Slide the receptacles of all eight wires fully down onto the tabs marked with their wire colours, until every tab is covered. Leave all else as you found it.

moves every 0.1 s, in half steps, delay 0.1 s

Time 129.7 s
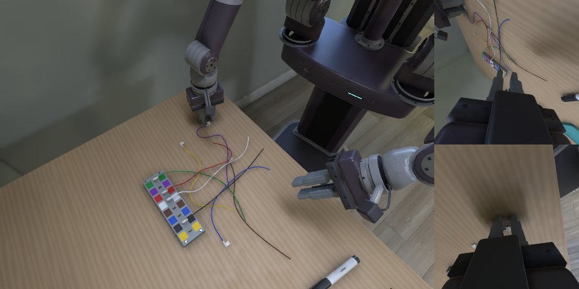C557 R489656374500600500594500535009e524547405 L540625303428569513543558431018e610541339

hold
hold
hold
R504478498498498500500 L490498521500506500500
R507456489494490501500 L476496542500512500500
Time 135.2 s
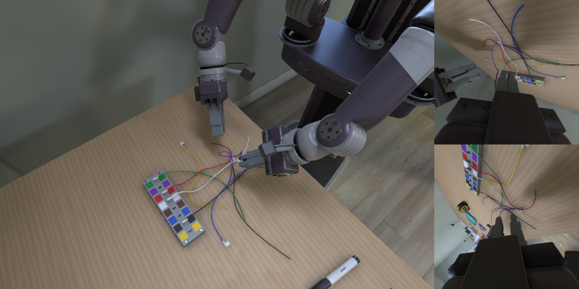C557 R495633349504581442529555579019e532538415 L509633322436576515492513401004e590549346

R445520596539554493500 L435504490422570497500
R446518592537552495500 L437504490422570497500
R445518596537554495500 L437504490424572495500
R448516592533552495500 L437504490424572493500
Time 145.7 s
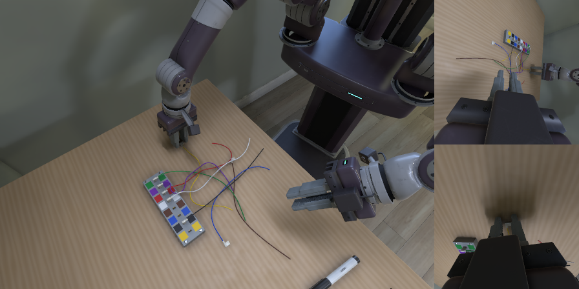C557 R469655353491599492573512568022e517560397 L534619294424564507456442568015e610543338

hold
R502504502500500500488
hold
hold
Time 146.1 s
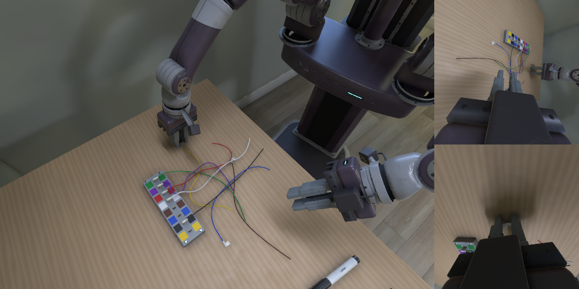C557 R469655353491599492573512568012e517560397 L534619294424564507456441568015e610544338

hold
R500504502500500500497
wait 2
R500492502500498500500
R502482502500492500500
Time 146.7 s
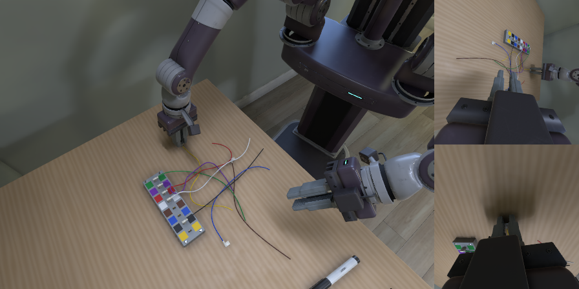C557 R469655353492599492573512568012e517560397 L534619294424564507456441568015e610544338

R507478507500472500500
R517484514502448498500
R521492518502430498500
R523498518502418498500
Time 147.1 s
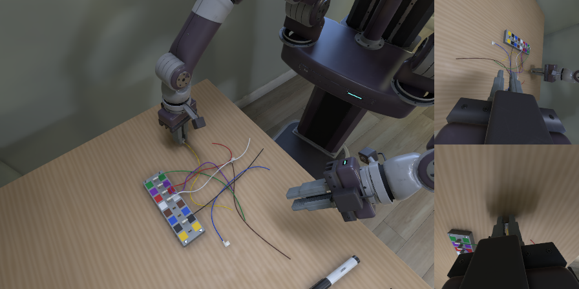C557 R471652355494599491552511585012e518557399 L534619294424564507456442568015e610543338

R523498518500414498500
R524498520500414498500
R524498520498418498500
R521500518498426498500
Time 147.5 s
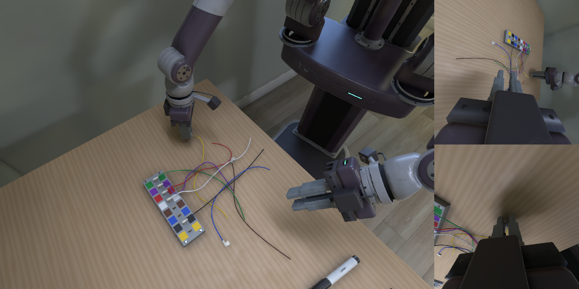C557 R476652359501599490492510599012e518554402 L534619294424564507456441568015e610543338

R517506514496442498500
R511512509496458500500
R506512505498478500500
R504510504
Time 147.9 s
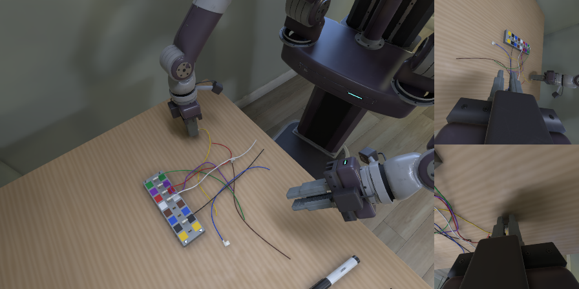C557 R479654361506599489455513588012e518555402 L534619294424564507456442568015e610543338

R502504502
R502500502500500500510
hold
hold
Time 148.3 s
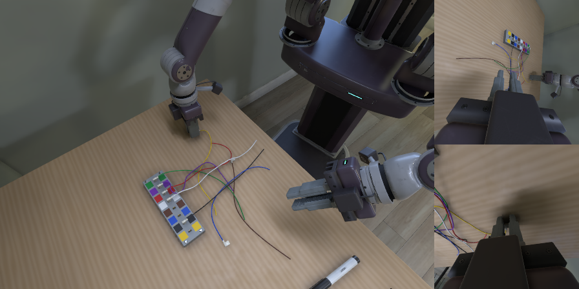C557 R479655361506599489454512588022e517555402 L534619294424564507456442568015e610543338

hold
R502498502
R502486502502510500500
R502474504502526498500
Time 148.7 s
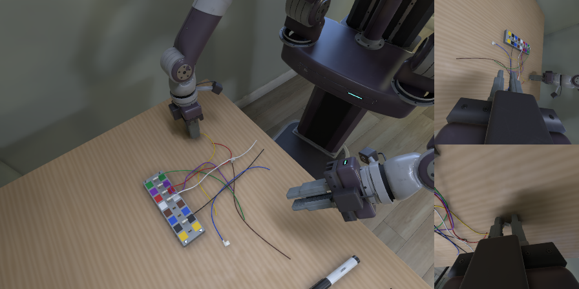C557 R479655362506599489455512588022e518555402 L534619294424564507456442568015e610543338

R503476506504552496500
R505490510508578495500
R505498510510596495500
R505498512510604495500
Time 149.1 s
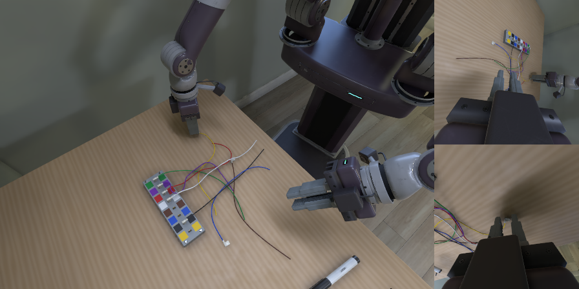C557 R480652363505600491498509600022e519552403 L534619294424564507456442568015e610543338

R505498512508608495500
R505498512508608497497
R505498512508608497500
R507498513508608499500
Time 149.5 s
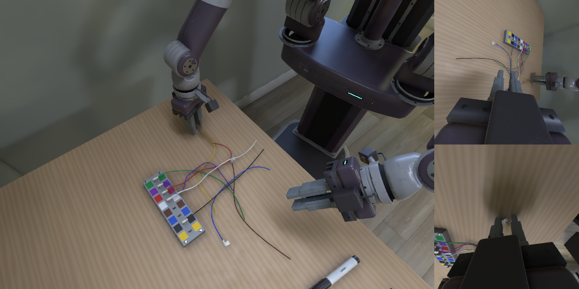C557 R480652365503600495570502571019e521551403 L534619294424564507456442568015e610543338

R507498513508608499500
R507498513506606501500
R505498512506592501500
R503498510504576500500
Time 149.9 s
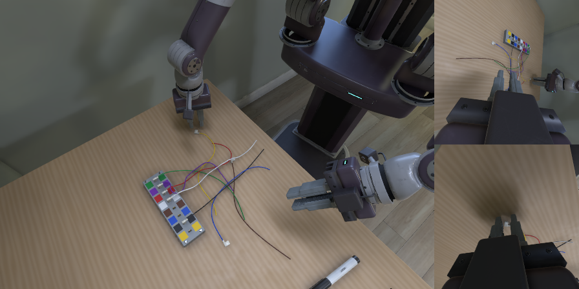C557 R481652368501600498600499501019e522550404 L534619294424564507456442568015e610543338

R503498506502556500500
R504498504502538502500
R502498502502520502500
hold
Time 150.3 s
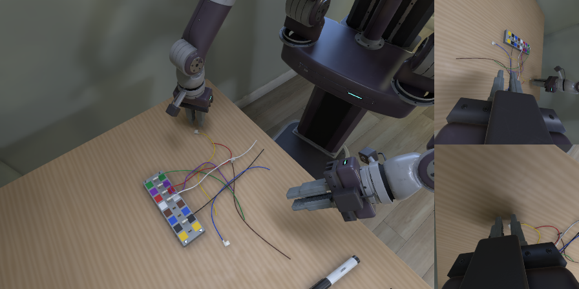C557 R482651369500600500593500464019e522550404 L534619294424564507456442568015e610543338

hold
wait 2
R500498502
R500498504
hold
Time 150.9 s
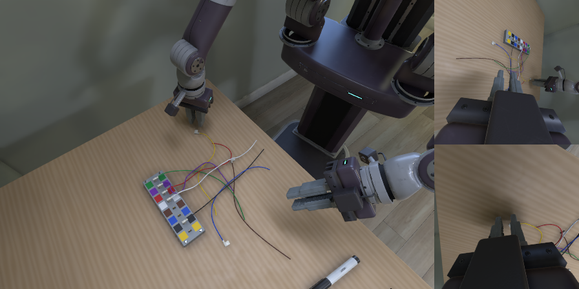C557 R481652369500600500593500463019e522550404 L534619294424564507456442568015e610543338

hold
hold
R501504492500478500500
R502510482500456500500
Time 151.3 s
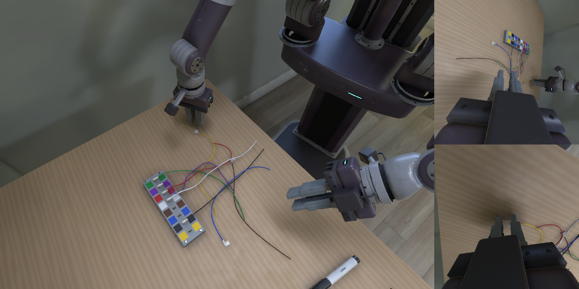C557 R481652369500600500595500469019e522550403 L534619294424564507456442568015e610543338

R501516484500456500500
R501518494500470500500
R500514500498484500500
R502508502
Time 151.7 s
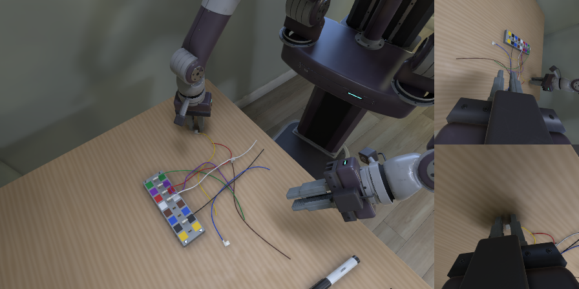C557 R481656366500600500600500493019e521553401 L534619294424564507456442568015e610543338

R502504504500500500500
R502502504500500500488
hold
hold
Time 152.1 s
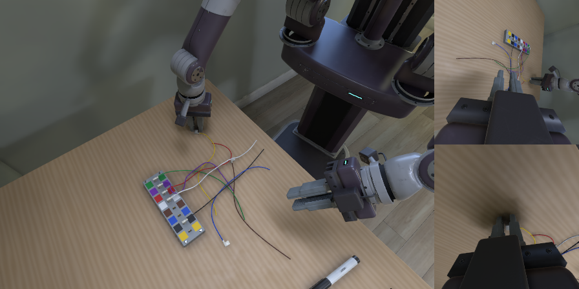C557 R481656366500600500600500493009e521553402 L534619294424564507456441568015e610543338

hold
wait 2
R506478499498500500500 L488496521500506500500
R511456489492498501500 L474494542500512500500
R527448462476494502500 L462492565498518500500
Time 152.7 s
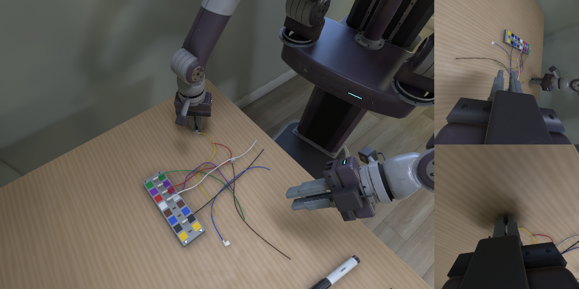C557 R482653366500600498600500493009e523550403 L532619297424565509458441570015e608543339

R550454436460490502500 L455494576500520500500
R561460421452486500500 L452502570500518500500
R562462417448482495500 L455510554500514500500
R560464417448480493500 L463516535500508500500
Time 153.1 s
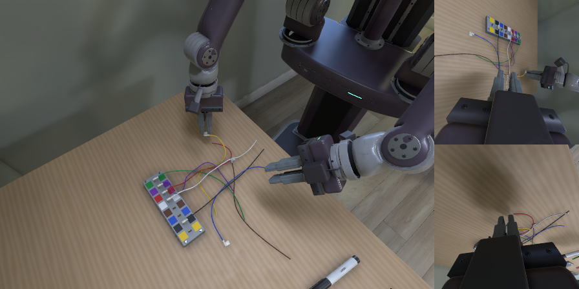C557 R494643350501594466600500504009e530543406 L521620312426565519468442575015e603544343

R559464419451480492500 L474516518
R563464417449478487500e503508492 L487510507
R564462415449474485500e493518483
R557466423453474486500e488524479
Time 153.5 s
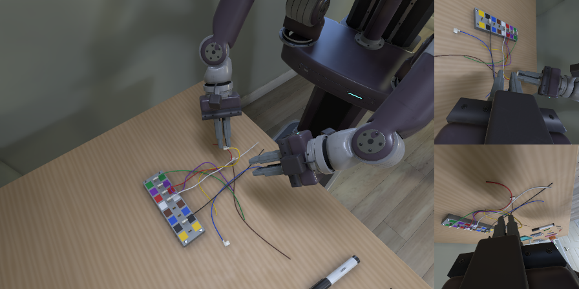C557 R507636332516576437598497521009e532544405 L517622315427565520469442575015e600546343

R548470436461478487500
R534476453471482489500
R525484468481488492500
R516492483488494495500
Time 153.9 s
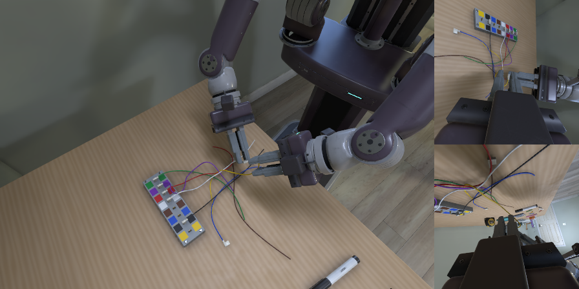C557 R514632322529561426594496534009e530548401 L517622314427565520469442575015e600546343

hold
hold
R500498502
L500500502500500500508
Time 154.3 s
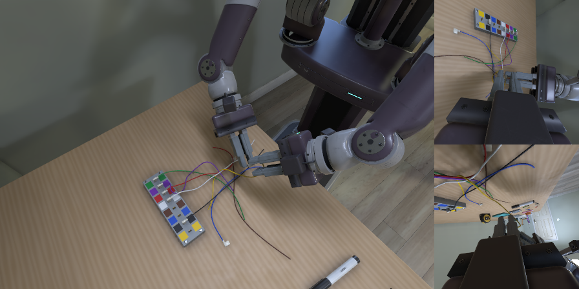C557 R515631320531558425594496535009e529549401 L517622314427565520469442575015e600546343

L496506504
L493514505
L492516505
L490512505
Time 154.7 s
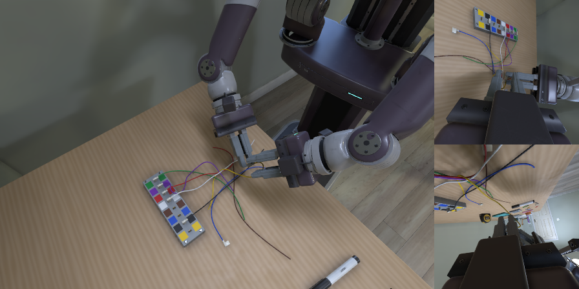C557 R515631320531558425594496535009e529549401 L516624315427565520469442575023e599547342

L492506503
L494504503500500500500
hold
hold
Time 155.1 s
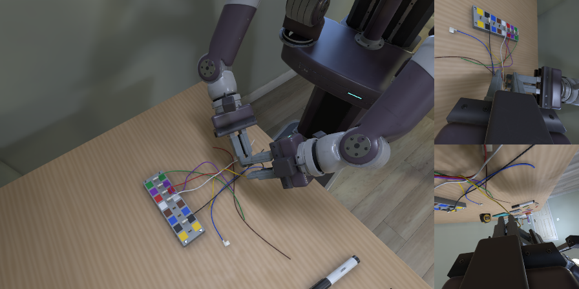C557 R515631320531558425594496535009e529549401 L514626316427565520469442575023e597548342

L502498502500500500477
hold
hold
hold
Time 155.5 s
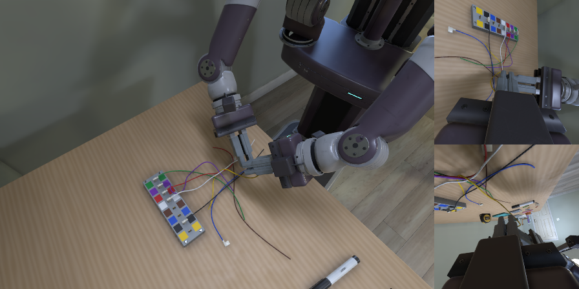C557 R515631320531558425594495535009e529549401 L514626316427565520469442575004e597548342

hold
hold
R502498502500498500510
hold
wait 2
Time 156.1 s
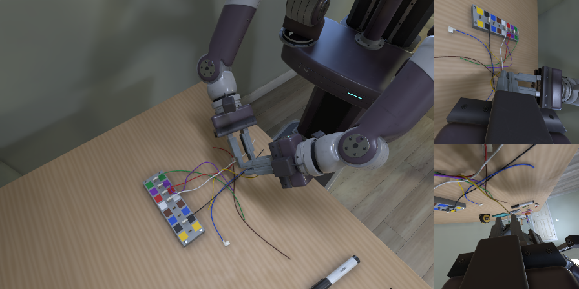C557 R515631320532558425593495536019e529549401 L514626316427565520469442575004e597548342

R497496514500500504500
R487496535499498510500
R480496548502488528500 L493500493496498498500
R478498546503476553500 L477506482489494493500
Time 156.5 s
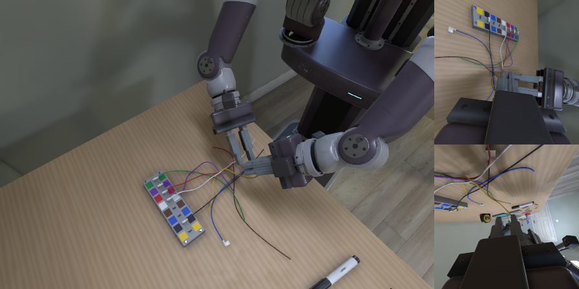C557 R513631325529560425593501537019e530547405 L514626315427565520469442575004e597549342

R477500538508464571500 L461514466481490488500
R477502536513454577500 L446520453475486484500
R475502538519446576500 L438520446472486481500
R475502538524442572500 L436520446470486481500
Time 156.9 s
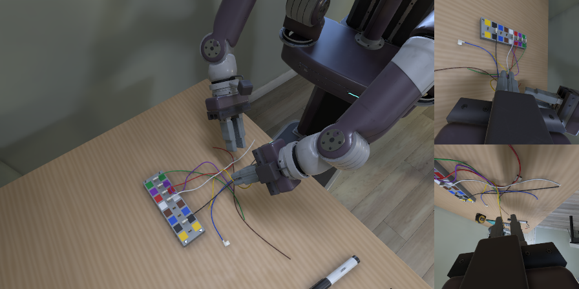C557 R508631334515576436568540562019e535541409 L504630307433574506458456580004e588554341

R475500538528438569500 L438518446467486483500
R477500538531434563500 L438518448465486487500
R475502538533430557500 L440518449464486493500
R475502538536428551500 L442518451464488495500
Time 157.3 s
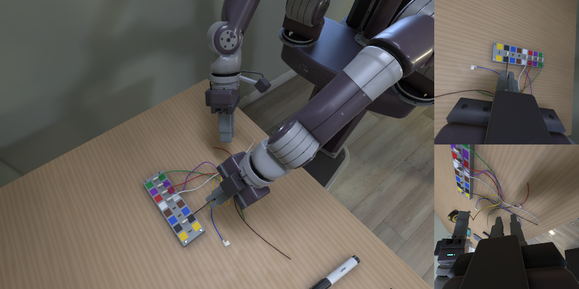C557 R502632342500590456510544589019e539538409 L491635296444581482447481582004e577565342

R477500534537430541503 L448522457468490495500
R479500528535440531500 L457528464476490498500
R486500523530452523500 L472528475484494499500
R491498515521466514500 L487522487
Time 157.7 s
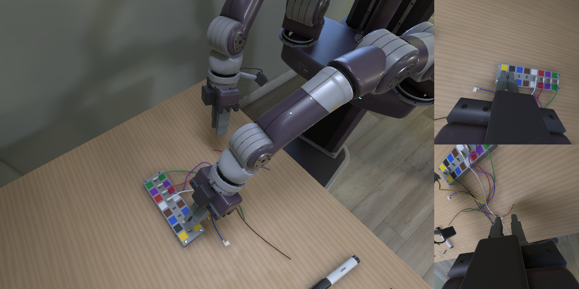C557 R497633348490597477457517589022e539538407 L481641288448578463440498580004e569581342

R495498510513480507500 L496512496
L500504500
R502498502502498502500
L502498500
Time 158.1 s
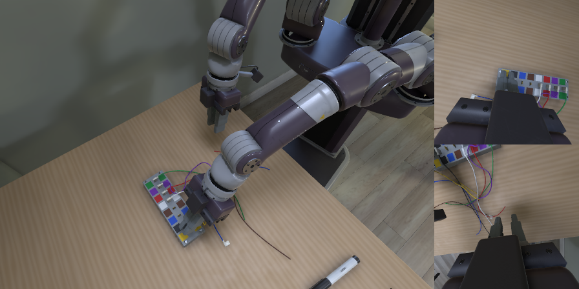C557 R496633350488598483446507584022e539539406 L479643286449577462440500580004e568584342

hold
hold
hold
R502500500
L504496500
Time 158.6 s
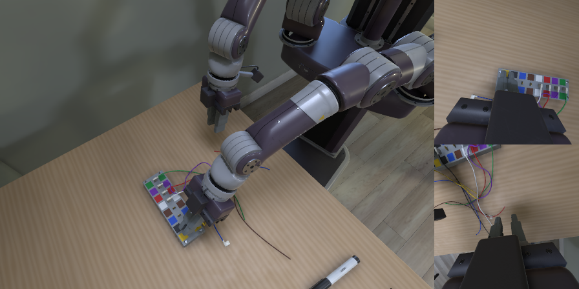C557 R496633350487598483446507584022e539539406 L479643286449577462440500580004e568584342

hold
hold
hold
L502502502500498502500
L502506502
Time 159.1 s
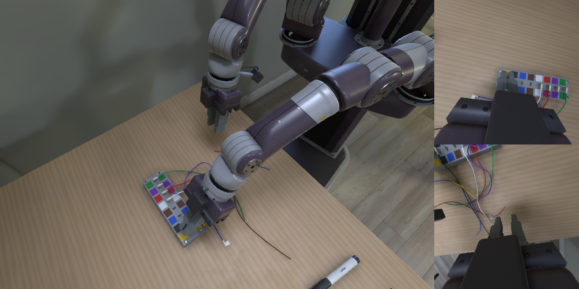C557 R496633350487598483446507584022e539539406 L479643286448577461440500580004e568584342

L504508502
L504508502
L500504500
R502498500 L498506498
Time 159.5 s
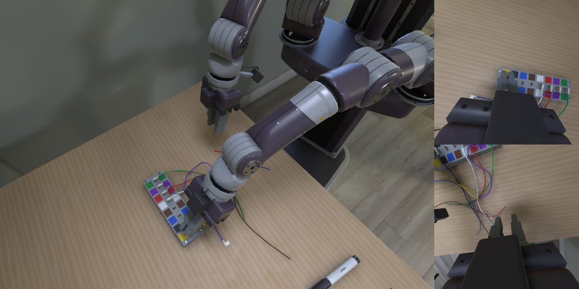C557 R496633350487598483446507584022e539539406 L479645286448576461440500580004e568585342

L500508498500500498500
R502498500 L504510502
L504516502502500498500
L506520503
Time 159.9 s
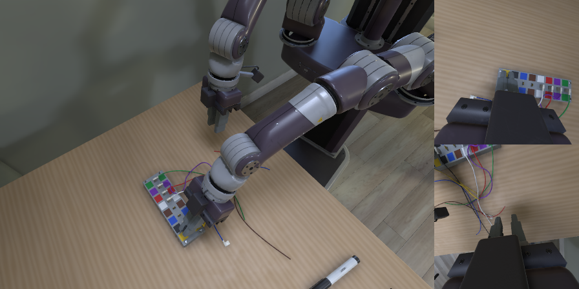C557 R496633350487598483446507584022e539539406 L479645286449576461440500580004e568586341

L506520503
hold
hold
L506528503503500494500
L506536503
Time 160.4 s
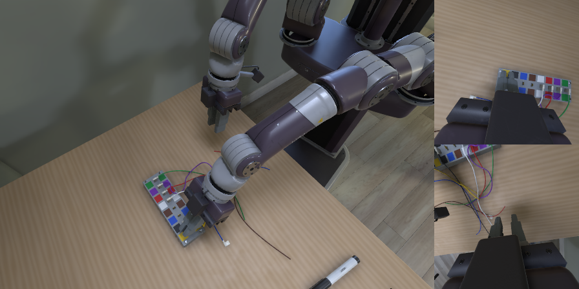C557 R496633350487598483446507584022e539539406 L479645286449576461440500580004e568587341

L508542503505500494500
L508548503
L508548503505500492500
hold
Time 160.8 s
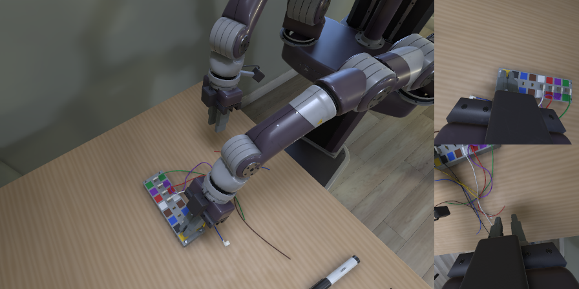C557 R497632350487598483446507584022e539539406 L479647286448576461440500580004e567589341

hold
hold
hold
L506508503502500498500
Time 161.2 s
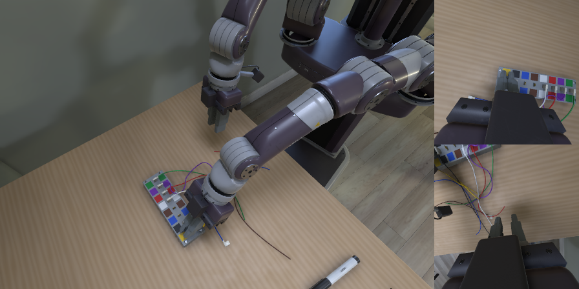C557 R497633350487598483446507584022e539539406 L479648286449577461439500580004e567589341

L504492502500500502500
L502488502498500502500
hold
hold
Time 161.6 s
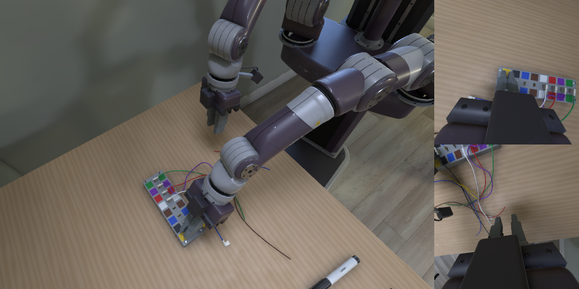C557 R496633350487598483446507584022e539539406 L479648286449577461439500580004e568587341

hold
R508502501504480502500 L502486502500500502510
R512508501508458505497 L502486502500500502507
R516512501511438507500
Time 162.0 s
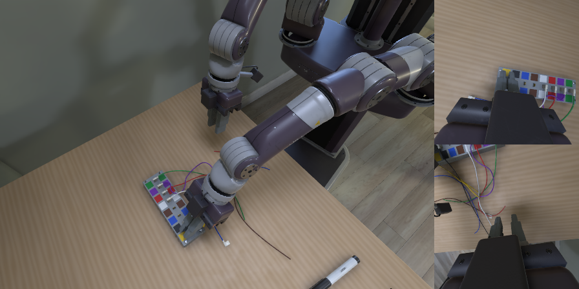C557 R497634350488598484434504575018e539539405 L479646286448576461439500580011e568586342

R518516502513422507500 L506504503
R520518500514412505500 L504490500
R522520500514408505500 L510474503
R522518500513406507500 L531454511506502501500
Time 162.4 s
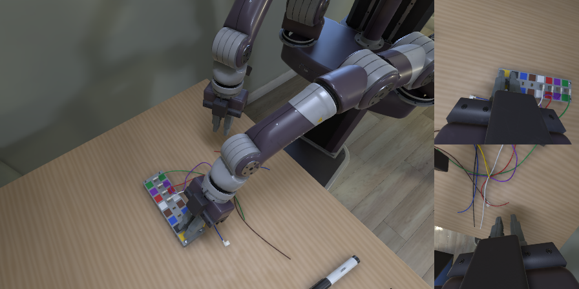C557 R501638350492599488403495522019e539541403 L479644286448576461439500580011e568583342

R522518500511406507500 L557444517516504503503
R524518500512406505500 L587446518528504506500
R524518500512404503497 L609454516535504509500
R522518498510404501500 L615456514537506513500
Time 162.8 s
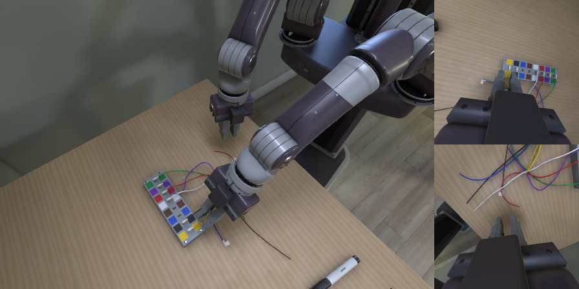C557 R506642349495600493412492452017e539543400 L496633290444579475442483580014e581561340

R522518500510406501500 L613458514536506519500
R522518502508406501500 L613458514532504523500
R522518502508408499500 L611460516528504525503
R518516500506418499500 L597464515526504522500
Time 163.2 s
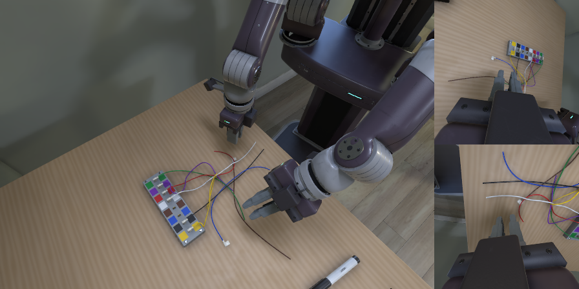C557 R510646349498600498464497407016e539545397 L520625293431572495449457575018e600547339

R514512499504432498500 L581470511524504518500
R510510501502450498500 L559478509519504512500
R508506503502468498500 L541484508513504507500
R504502502500484500500 L522490504
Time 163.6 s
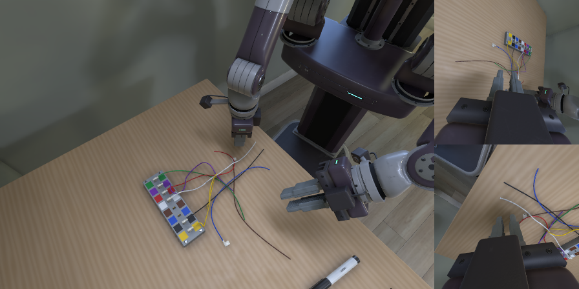C557 R513649349500600501502501400016e539547395 L533620294424565505456443569017e609544339

hold
L502500502
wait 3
R500498502
L500500502
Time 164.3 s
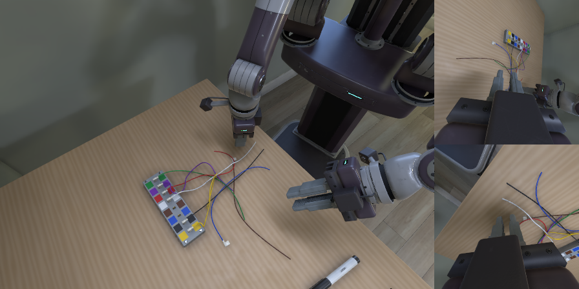C557 R513649349500600500504500400016e539547395 L534620294424564507457442569017e610544338

hold
R500498502
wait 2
R506512503500494498500
R510526503500488498500
